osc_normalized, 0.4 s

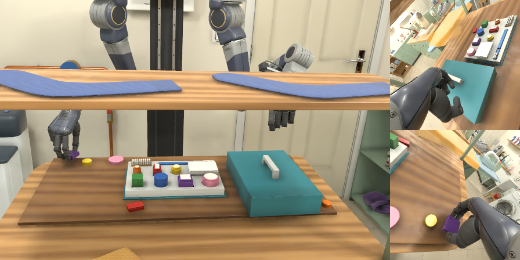R 366 -319 45, 0 0 -100, 93 -36 0, 35, tips 15 20 124, 24 69 125, 6 69 125, -10 40 62, -21 39 55. L 455 309 151, 0 0 -100, -82 58 0, 11, tips 18 -28 107, 17 -66 108, 6 -44 74, -10 -40 66, -21 -39 60. Base. Camera 1468 -67 541, -93 12 -35, 11 99 4

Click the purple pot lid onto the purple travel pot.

[0.204, 0.370, 0.229, 0.008, 0.000, 0.103, 0.58, -0.001, -0.033, 0.013, 0.001, 0.019, 0.008, 0.002, 0.016, 0.004, 0.001, 0.005, -0.024, -0.004, 0.000, -0.008, 0.000, 0.000, 0.000, 0.000, 0.000, 0.000, 0.76, 0.000, 0.000, 0.000, 0.000, 0.000, 0.000, 0.000, 0.000, 0.000, 0.000, 0.000, 0.000, 0.000, 0.000, 0.000, 0.000, 0.000, 0.000]
